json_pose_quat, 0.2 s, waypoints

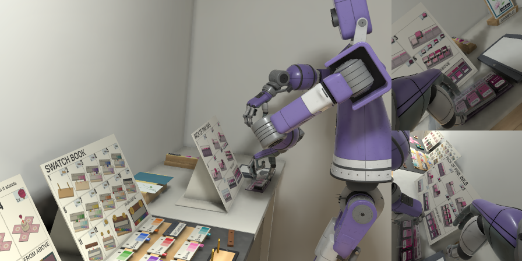R 369 -240 243, 0 0 -100, 71 71 0, 42, tips 16 19 124, 24 75 125, 6 76 125, -10 40 66. L 300 -111 60, -1 0 -100, -100 9 1, 38, tips 15 -23 124, 24 -76 125, 6 -76 125, -10 -43 56. Base. Camera 19 1800 625, 28 -94 -21, -95 -30 8
{"right": {"position": [0.369, -0.240, 0.243], "rotation": [0.000, -0.384, -0.923, 0.002], "gripper": 0.042, "thumb": [0.016, 0.019, 0.124], "index": [0.024, 0.075, 0.125], "middle": [0.006, 0.076, 0.125], "ring": [-0.010, 0.040, 0.066]}, "left": {"position": [0.300, -0.111, 0.060], "rotation": [0.003, 0.676, -0.737, -0.004], "gripper": 0.038, "thumb": [0.015, -0.023, 0.124], "index": [0.024, -0.076, 0.125], "middle": [0.006, -0.076, 0.125], "ring": [-0.010, -0.043, 0.056]}, "base": [0.000, 0.000, 0.000]}

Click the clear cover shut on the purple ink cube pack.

{"right": {"rotation": [0.000, -0.384, -0.923, 0.001], "thumb": [0.016, 0.017, 0.124], "index": [0.024, 0.077, 0.125], "middle": [0.006, 0.077, 0.125], "ring": [-0.010, 0.041, 0.065]}, "left": {"position": [0.305, -0.161, 0.054], "rotation": [0.002, 0.690, -0.724, 0.001], "gripper": 0.023, "thumb": [0.019, -0.058, 0.110], "index": [0.022, -0.055, 0.120], "middle": [0.006, -0.058, 0.119], "ring": [-0.010, -0.042, 0.057]}, "base": [0.000, 0.000, -0.001]}
